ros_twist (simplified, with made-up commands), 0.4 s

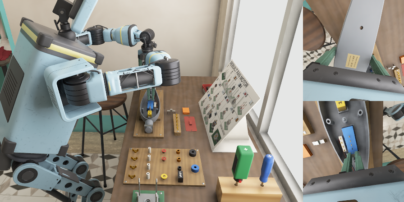R 501 -55 55, -2 -1 -100, -81 59 1, 11. L 596 122 126, 0 0 -100, 22 -98 0, 100. Base. Camera -166 -1051 716, 49 72 -49, 83 -56 0

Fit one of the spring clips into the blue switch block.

right_twist: {linear: {x: -0.002, y: 0.002, z: -0.004}, angular: {x: -0.01, y: -0.01, z: 0.00}}
right_gripper: {position: 0.000}
left_twist: {linear: {x: 0.000, y: 0.000, z: 0.000}, angular: {x: 0.00, y: 0.00, z: 0.00}}
left_gripper: {position: 0.090}
cmd_vel: {linear: {x: 0.000, y: 0.000}, angular: {z: 0.000}}
